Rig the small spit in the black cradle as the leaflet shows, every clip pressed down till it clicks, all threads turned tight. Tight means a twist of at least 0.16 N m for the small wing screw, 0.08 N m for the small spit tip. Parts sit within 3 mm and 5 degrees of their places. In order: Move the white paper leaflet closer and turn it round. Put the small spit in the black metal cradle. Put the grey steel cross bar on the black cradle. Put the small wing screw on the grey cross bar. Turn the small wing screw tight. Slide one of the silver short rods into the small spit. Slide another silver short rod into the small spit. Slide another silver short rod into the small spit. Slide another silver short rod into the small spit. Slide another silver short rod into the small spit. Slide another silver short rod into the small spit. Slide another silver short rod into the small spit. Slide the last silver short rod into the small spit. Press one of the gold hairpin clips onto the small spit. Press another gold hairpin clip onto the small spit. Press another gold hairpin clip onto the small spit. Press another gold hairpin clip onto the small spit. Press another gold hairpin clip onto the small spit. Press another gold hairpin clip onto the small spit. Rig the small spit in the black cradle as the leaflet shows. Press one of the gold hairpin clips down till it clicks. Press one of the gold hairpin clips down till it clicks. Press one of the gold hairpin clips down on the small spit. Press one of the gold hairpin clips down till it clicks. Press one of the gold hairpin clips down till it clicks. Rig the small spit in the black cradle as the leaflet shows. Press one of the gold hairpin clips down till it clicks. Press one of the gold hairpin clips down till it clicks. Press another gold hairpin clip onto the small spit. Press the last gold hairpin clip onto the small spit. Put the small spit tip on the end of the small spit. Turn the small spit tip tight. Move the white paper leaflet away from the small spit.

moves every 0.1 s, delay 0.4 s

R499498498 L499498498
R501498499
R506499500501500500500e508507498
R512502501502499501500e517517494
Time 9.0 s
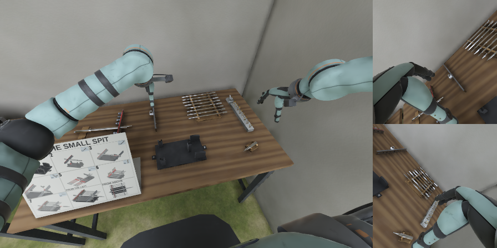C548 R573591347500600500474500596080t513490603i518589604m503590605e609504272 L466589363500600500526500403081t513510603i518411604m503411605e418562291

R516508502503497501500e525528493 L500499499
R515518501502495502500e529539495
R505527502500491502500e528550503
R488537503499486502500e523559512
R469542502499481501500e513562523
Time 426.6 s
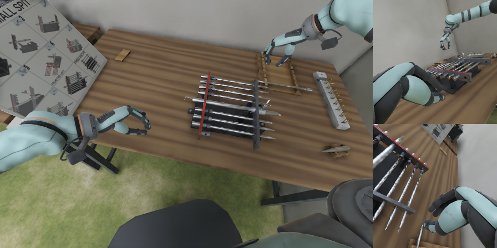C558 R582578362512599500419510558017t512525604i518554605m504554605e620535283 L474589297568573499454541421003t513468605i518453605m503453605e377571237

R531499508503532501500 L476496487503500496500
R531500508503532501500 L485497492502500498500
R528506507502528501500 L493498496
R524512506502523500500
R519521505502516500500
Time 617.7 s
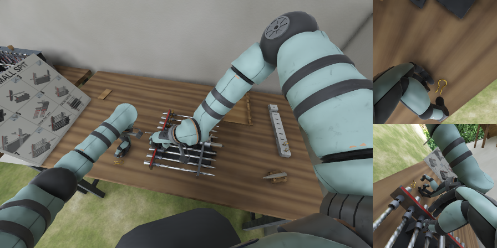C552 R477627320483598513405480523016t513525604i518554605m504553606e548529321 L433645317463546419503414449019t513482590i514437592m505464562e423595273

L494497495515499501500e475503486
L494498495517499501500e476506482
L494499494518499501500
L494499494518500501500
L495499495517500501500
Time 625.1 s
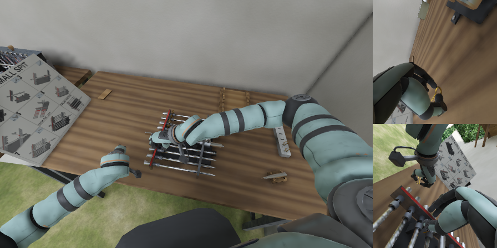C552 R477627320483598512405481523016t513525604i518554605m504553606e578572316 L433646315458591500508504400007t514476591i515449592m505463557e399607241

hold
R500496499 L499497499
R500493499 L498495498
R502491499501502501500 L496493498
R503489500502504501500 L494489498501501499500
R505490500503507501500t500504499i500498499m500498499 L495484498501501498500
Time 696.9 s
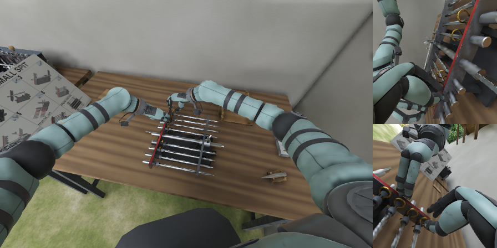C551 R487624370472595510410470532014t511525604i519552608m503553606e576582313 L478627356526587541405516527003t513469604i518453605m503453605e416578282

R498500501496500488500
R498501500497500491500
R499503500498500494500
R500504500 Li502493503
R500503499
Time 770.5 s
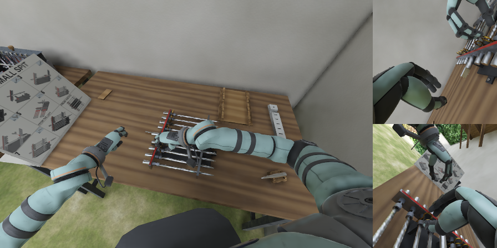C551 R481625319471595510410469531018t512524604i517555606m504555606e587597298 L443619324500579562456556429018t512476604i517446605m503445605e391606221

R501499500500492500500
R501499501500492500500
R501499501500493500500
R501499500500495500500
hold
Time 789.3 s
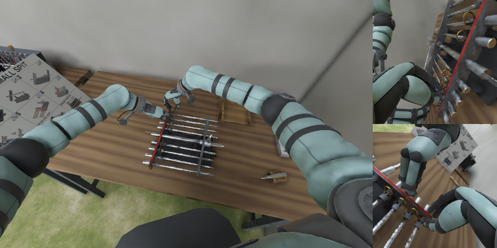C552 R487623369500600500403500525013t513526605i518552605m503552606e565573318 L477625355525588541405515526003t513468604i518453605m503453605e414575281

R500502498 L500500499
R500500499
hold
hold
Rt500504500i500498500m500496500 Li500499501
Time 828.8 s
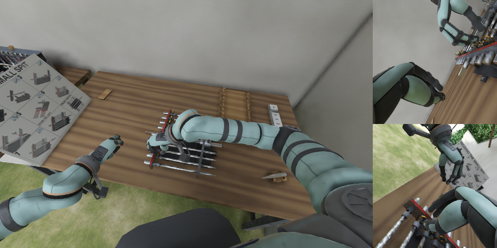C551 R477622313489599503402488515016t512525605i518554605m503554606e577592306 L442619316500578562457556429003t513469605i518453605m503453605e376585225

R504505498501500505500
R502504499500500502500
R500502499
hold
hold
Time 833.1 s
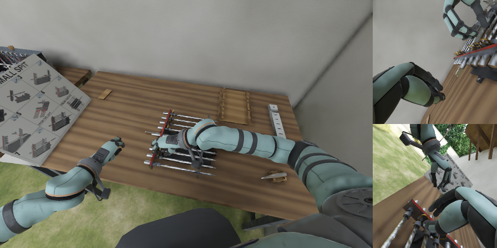C551 R481622312469595505406469515018t512524605i518554605m503554605e588598297 L443622315503581559462556426003t513469605i518453605m503453605e377587224

R549503506502484497500i500501500
R550504507502484497500e527476488
R550504506502484497500e522484485
R549503505502483497500e518487486
R549503506502483496500
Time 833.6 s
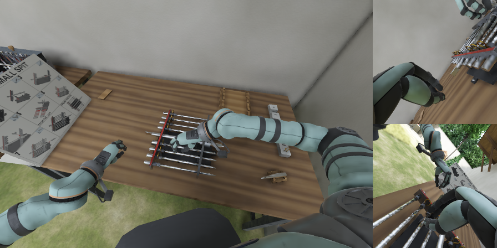C551 R500621315473596502404473493013t513527604i518552606m503553605e602583298 L444624314506583556467555423003t513469605i518453605m503453605e378590223

R550504506502483496500
R550505506502483496500
R550505506502483496500
R550504505502483496500
R550504505502482496500
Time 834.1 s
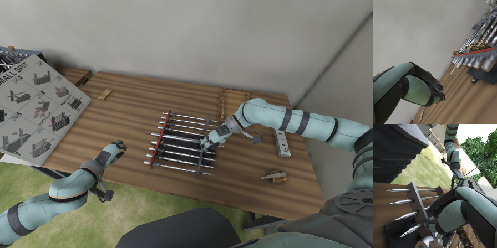C551 R527624319478598499410479463014t513526604i518552605m503553605e615572291 L444624314506583556467555423003t513469605i518453605m503453605e378590223

R550505505502482496500
R549505505502483496500
R550504506502483496500
R550504505502483496500
R550505505502483495500
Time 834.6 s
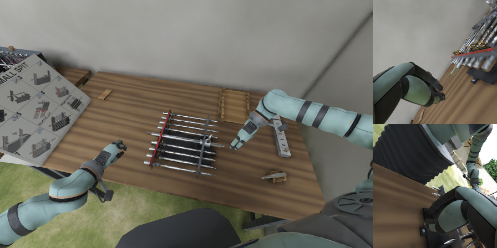C551 R555626322484599497425486435014t513526604i518552605m503553605e619566287 L444624314506583556467555423003t513469605i518453605m503453605e378590223

R550504505502483495500
R550504505502483496500
R549504505502483496500
R548504505502483495500
R544504504502485495500
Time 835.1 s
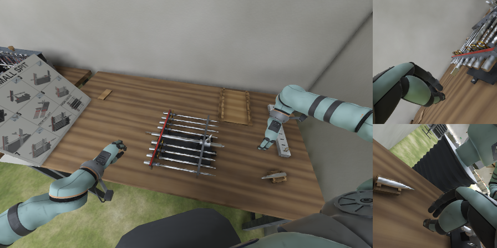C551 R582629326491600497449493414014t513526604i518552605m503553605e620563286 L444624314506583556467555423003t513469605i518453605m503453605e378590223

R538503503502487496500
R527502502502490497500
R516501500501494498500
R507500499
R501499499500499499500
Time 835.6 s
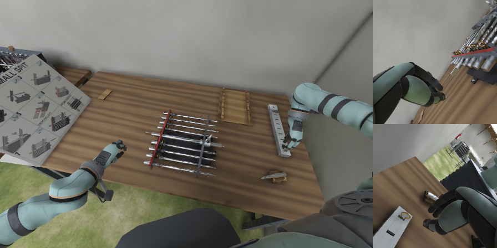C551 R608632330498600499476498403014t513526604i518552605m503553605e620563287 L444624314506583556467555423003t513469605i518453605m503453605e378590223

hold
hold
R500498499
hold
hold
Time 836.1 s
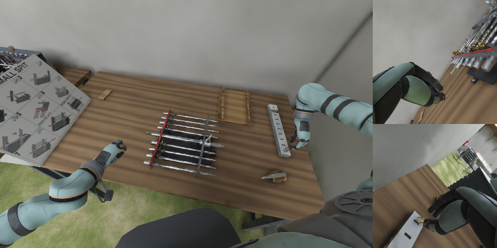C551 R615633330500600500484500401014t513526604i518552605m503553605e620563287 L444624314506583556467555423003t513469605i518453605m503453605e378590223

hold
R499500498
R499503498
R499507498
R499510497
R499510497
R499510498
R499507499
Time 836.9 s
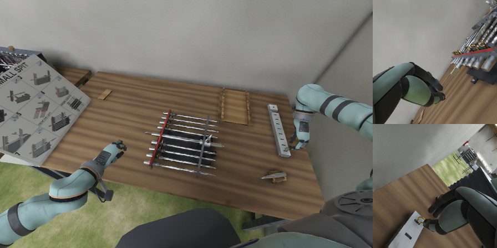C551 R615634330500600500484500401014t513526604i518552605m503553605e620564287 L444624314506583556467555423003t513469605i518453605m503453605e378590223

R500503499
R499501499
hold
hold
Rt500502500i500498500m500498500
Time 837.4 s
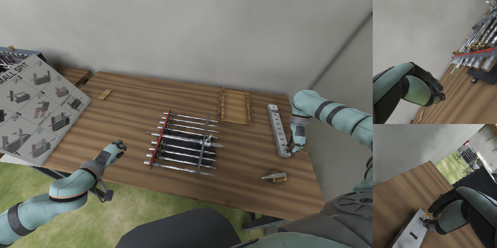C551 R614640330500600500484500401014t513526604i518552605m503553605e618568287 L444624314506583556467555423003t513469605i518453605m503453605e378590223

Rt500504500i500496500m500495500
hold
Rt500504500i500496500m500495500
Rt500504500i500496500m500495500
Ri500496500m500495500
Rt500504500i500495500m500495500
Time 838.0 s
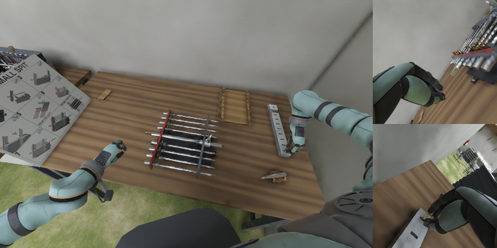C551 R614641330500600500484500401009t513528604i518550605m503550605e618569287 L444624314506583556467555423003t513469605i518453605m503453605e378590223

Rt499500500i500497500m500499500
Rt500504499i500498499m500499499
Rt501509497i499496498m500498498 L499499499
hold
Rt501510497i499495498m500496499
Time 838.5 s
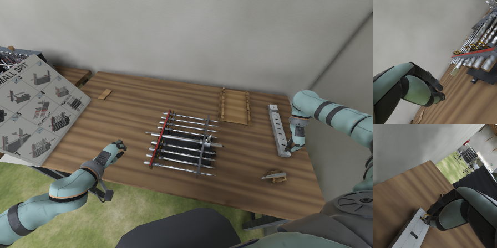C551 R614640330500600500484500401000t513532605i518545606m503544606e618569287 L444624314506583556467555423003t513469605i518453605m503453605e378590223

Rt501509497
hold
hold
R500498499
hold
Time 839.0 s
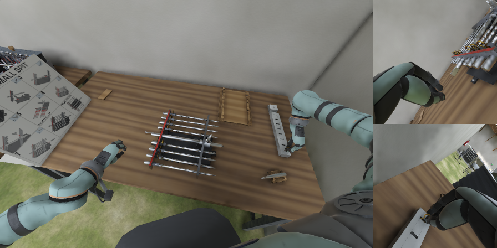C551 R614641330500600500484500401000t513533604i517545605m503544605e618569287 L444625314506583556467555423003t513469605i518453605m503453605e378590223

R500496499
R499494499501501500500
R499488499
R499482498
R495474498500501500500
R490467498500503500500
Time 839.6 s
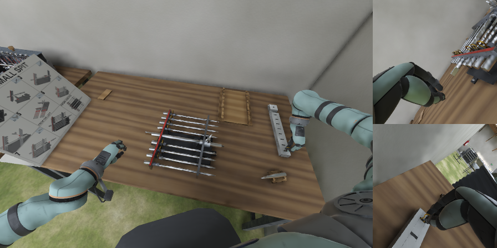C551 R614640330500600500484500401000t513533604i517545605m503544606e618568287 L444625314506583556467555423003t513469605i518453605m503453605e378590223

R483464496500505500500
R476465495499508500500
R467472494499511500500t500508497m501497498
R460481492500513501500
R454490491500515501500
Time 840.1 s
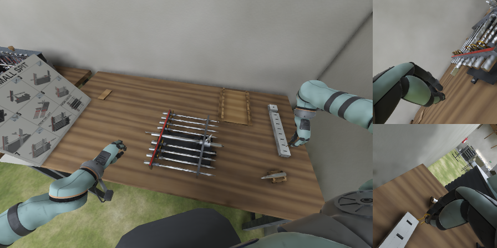C551 R611627329500600501480501402000t513533604i517545605m503543606e621560286 L444625314506583556467555423003t513469605i518453605m503453605e378590223

R450496491500516501500
R449498491500516501500
R449499491500517501500
R448499491500517501500
R448499491500517501500e495506508
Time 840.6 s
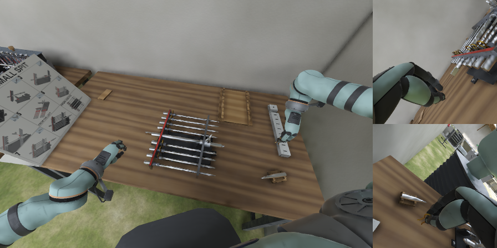C551 R590617325501600501458501409000t513533604i517545605m504544605e623551284 L444625314506583556467555423003t513469605i518453605m503453605e378590223

R449499491500517501500e494507509
R449499491500517502500e493513509
R448499491500517502500
R448499491500517501500
R448498491501518501500
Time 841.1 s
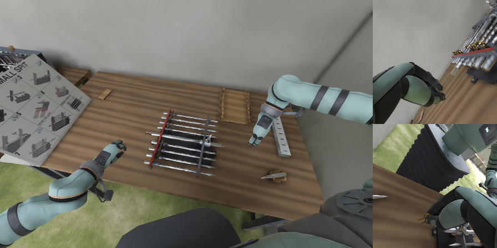C551 R562617321502600500432501427000t513533604i517545605m504544605e621554286 L444624314506583556467555423003t513469605i518453605m503453605e378590223

R449498491501518501500
R449499491500517501500
R448499491500517501500
R448498491501518501500
R448498491501518501500
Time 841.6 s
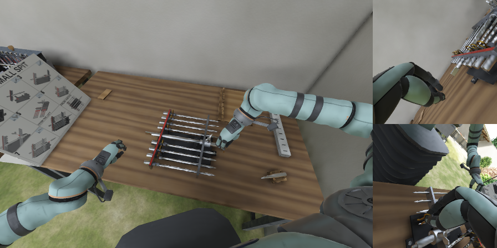C552 R534617316501600500412501453000t513533604i517545605m504544605e616561293 L444624314506583556467555423003t513469605i518453605m503453605e378590223

R448499491501517502500
R449499491501517502500
R449498490500517501500
R450498491500516501500e452520515
R455500492501514501500
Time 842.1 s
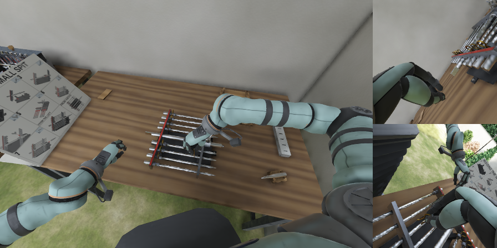C552 R507617311501600500401501484000t513533604i517545605m504544605e602570304 L444624314506583556467555423003t513469605i518453605m503453605e378590223

R462502493501511501500
R474505495501507501500
R484507496501504501500
R493506497
R498504499 L501498499
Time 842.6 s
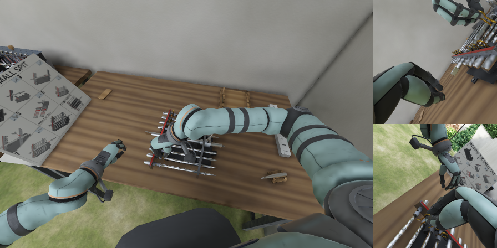C552 R481617307501600500401501512000t513533604i517545605m504544605e579579313 L444624314506583556467555423003t513469605i518453605m503453605e379590223

R501502500500500500500
R501500499
hold
hold
R501499500500499501500
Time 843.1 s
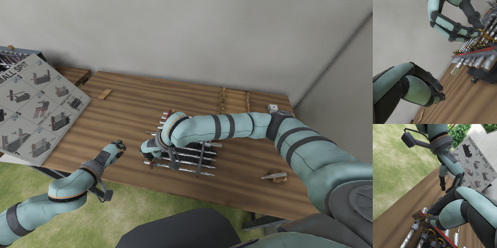C552 R474621306500600500402500517000t513533604i517545605m504544605e570584313 L444624314506583556467555423003t513469605i518453605m503453605e378590223

R502499500500497501500
R503499500501495502500
R503500501501493503500
R502500500500494502500
R502500499500496501500
hold
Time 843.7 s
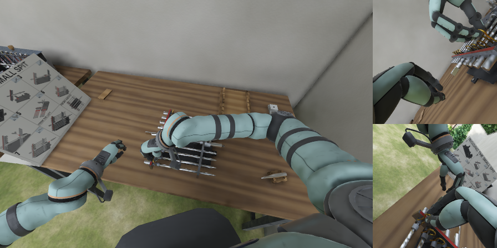C552 R474621306500600500401500515000t513533604i517545605m504544605e570584313 L444624314506583556467555423003t513469605i518453605m503453605e378590223

R501499499500499500500
hold
hold
R502499500500500501500
R502500500500499502500
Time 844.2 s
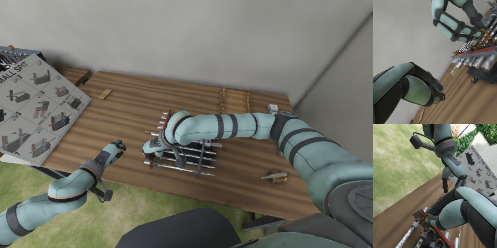C552 R475622306496600501400496507000t513533604i517545605m504544605e573584312 L444624314506583556467555423003t513469605i518453605m503453605e378590222

R502503499500499502500
R501505499
R501504499
R501502499
R501501499
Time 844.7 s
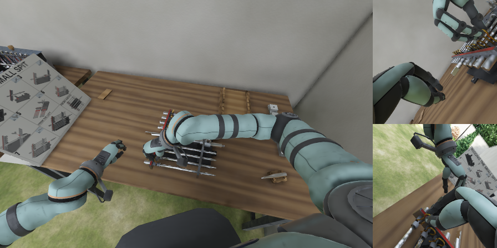C552 R475622306495600500400495505000t513533604i517545605m504544605e574584312 L444624314506583556467555423003t513469605i518453605m503453605e378590223

hold
hold
hold
R500499499
R500500499
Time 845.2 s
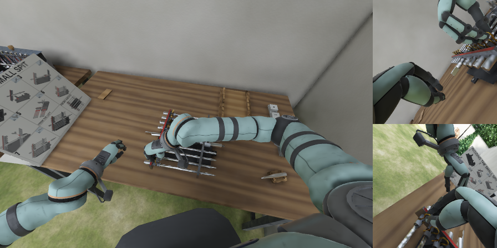C552 R476625306494600500400494505000t513533604i517545605m504544605e574586311 L444624314506583556467555423003t513469605i518453605m503453605e378590223

R500502499500500499500
R500503499500500498500
R499502499500500498500
R500501499t499506498i500496499m500498499
R500500499500500499500t500502500i500499500m500499500
Rt500499500i500501500m500501500
Rt500499500m500501500
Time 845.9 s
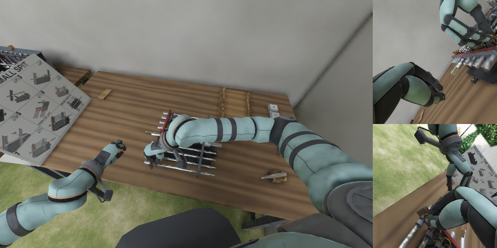C552 R475626306496600500400496505000t513533604i517545605m504544605e573586311 L444624314506583556467555423003t513469605i518453605m503453605e378590223

Rt500498500i500502500m500502500
Rt500498500i500503500m500503500
Rt500494500i500506500m500507500
Ri500506500m500508500
hold
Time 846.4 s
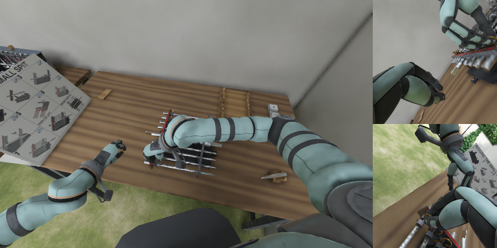C552 R475627306498600500400498505001t513531605i517546605m504545606e572586311 L444624314506583556467555423003t513469605i518453605m503453605e378590223

hold
hold
hold
hold
hold
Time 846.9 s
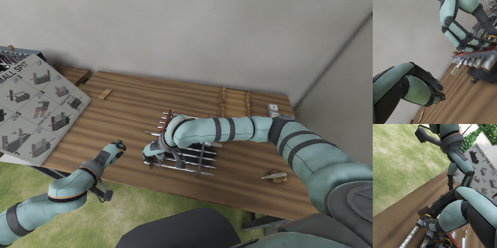C552 R475627306498600500400498505014t513526605i517553605m504553606e572586311 L444624314506583556467555423003t513469605i518453605m503453605e378590223

hold
R501496499
R501493499t500499500i500502500m500501500
R502489499500501502500
R503486499500502504500
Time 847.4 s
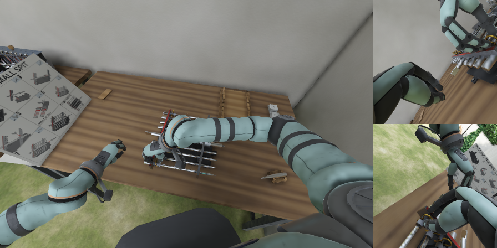C552 R475627306498600500400498505015t513525604i517553606m504554606e572586311 L444624314506583556467555423003t513469605i518453605m503453605e378590223

R506489498501503508500t500499500
R508495497502505512500
R509498496502507514500
R510500496502507515500
R508503497501504511500
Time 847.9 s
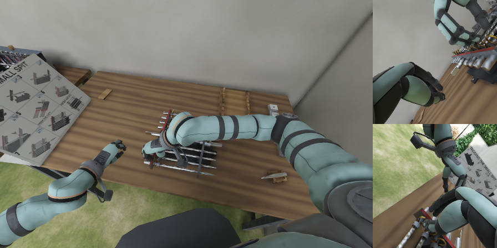C552 R476622306493600501401493507017t513525604i517555606m504555606e574585312 L444624314506583556467555423003t513469605i518453605m503453605e378590222

R505505498501502506500
R502504499501502503500
R500503499
hold
hold
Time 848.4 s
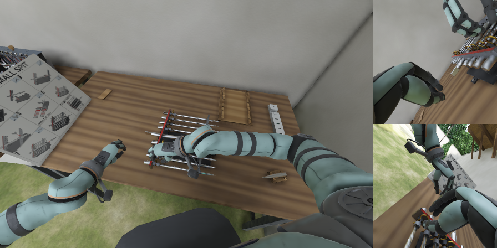C551 R479623305471596505406471516018t513524604i517555606m504555606e586595301 L444624314506583556467555423003t513469605i518453605m503453605e378590223

hold
hold
hold
L502499499
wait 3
R501500500500497500500
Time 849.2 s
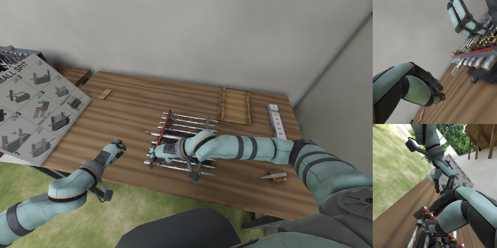C552 R479624305470595506407469518018t513524604i517555606m504555606e587597298 L444624314506583556467555423003t513469605i518453605m503453605e378590223

R500502500500496500500
R500503499
R501502499
R501501499500501500500
R501500499500503500500
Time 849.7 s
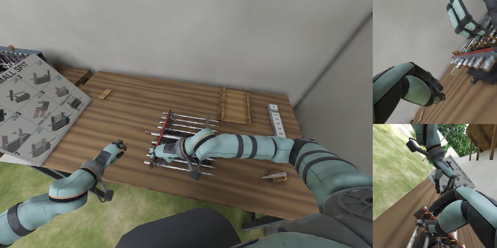C551 R479624305469595505406469515018t513524604i517555606m504555606e587596299 L444624314506583556467555423003t513469605i518453605m503453605e379590223

R500499499500503500500
Rm499500499
hold
hold
R501499499
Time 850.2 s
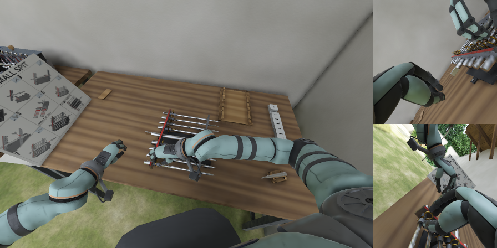C551 R479626305469595505406469517018t513524604i517555606m504555606e587597298 L444624314506583556467555423003t513469605i518453605m503453605e378590223

hold
R501500499m501500501
R501501499i501499500
R501502499
R500504499
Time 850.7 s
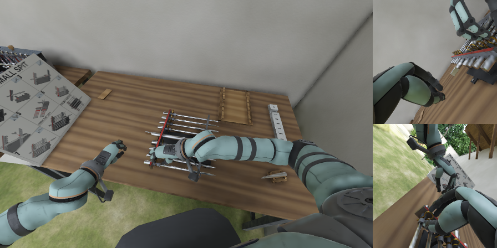C552 R479626305470595506407469517018t513524604i517555606m503555605e587597298 L444624314506583556467555423003t513469605i518453605m503453605e379590223

R500506499m500499500
R501506499 L500498500
Ri500500499
Rm500498501
R501500499i499500499
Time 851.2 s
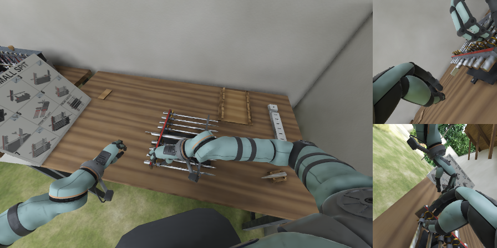C551 R479626305469595506407468517018t513524604i518555606m504556605e587598298 L444624314506583556467555423003t513469605i518453605m503453605e378590223

R501496499
R501493499i499500500
R500491499i500500501m500498500
R500492499
Rm500501500
Rm500501500
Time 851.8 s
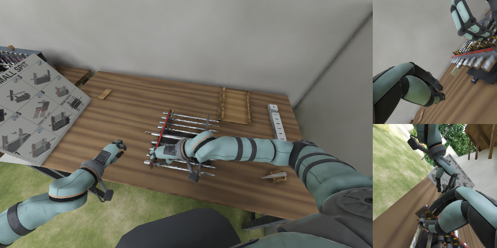C552 R479626305469595506407469517018t513524604i518554604m503556606e587598297 L444624314506583556467555423003t513469605i518453605m503453605e378590223

R501499499
hold
R501496499
R501492499t500497500i500502500m500502500
R506488499500499500500t500495500i500505500m500505500
R514486499500497500500
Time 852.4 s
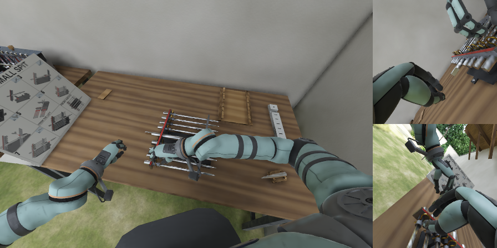C552 R479624305470595506407469517018t513524604i518555605m503555606e587596299 L444624314506583556467555423003t513469605i518453605m503453605e378590223

R526489499500491499500
R537493498501485497500e534458505
R545495498501479496500e536447503
R550498499501475496500
R552499501502474496500
